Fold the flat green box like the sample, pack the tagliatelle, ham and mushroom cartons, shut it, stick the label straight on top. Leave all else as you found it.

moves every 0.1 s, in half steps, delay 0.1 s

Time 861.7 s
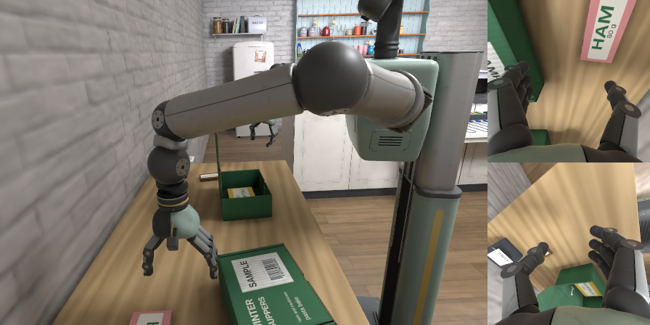C520 R519599594476597504591524466065t500458645i523541646m500541646r477541647e600524623 L463608374500600501400500493119t500569645i523432646m500432646r477433646e530513356

L454502401498502502500
L454504401e458520537
L456504404e448530549
L472502433
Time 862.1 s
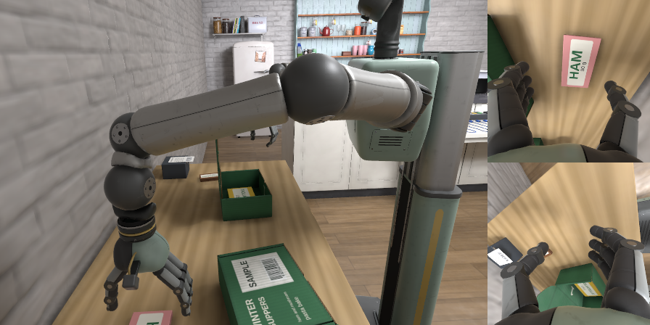C520 R519599594476597504591524466065t500458645i523541646m500541646r477541647e600524623 L453609352500600501400500494119t500569645i523432646m500432646r477433646e522517364

L489498473
L501496496
hold
hold
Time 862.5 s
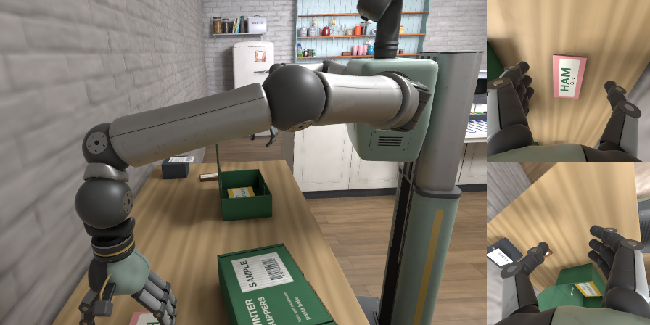C520 R519599594476597504591524466065t500458645i523541646m500541646r477541647e600524623 L450609346500600500400500494119t500569645i523432646m500432646r477433646e520518366

L502498502500502500500
L500510510t500495500i500503500m500503500r500503500
L499540535t500493500i500505500m500506500r500505500
L498562553i500505500r500505500e494534501
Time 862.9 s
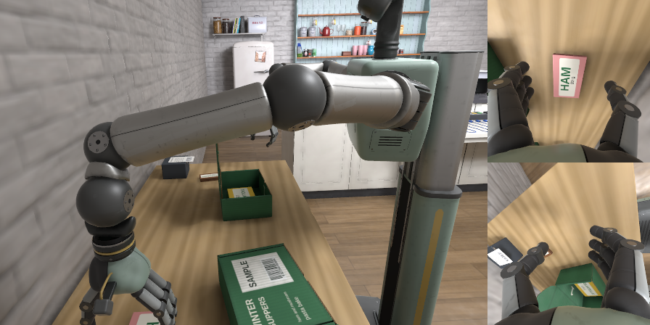C520 R519599594476597504591524466065t500458645i523541646m500541646r477541647e600524623 L450612348500600500400500495115t500567645i523434647m500434647r477434647e520520366

L498568549i500505500m500505500r500505500e489542504
L499566536i500505500m500504500r500505500
L502558523t500499500
L502548511t500498500r500502500
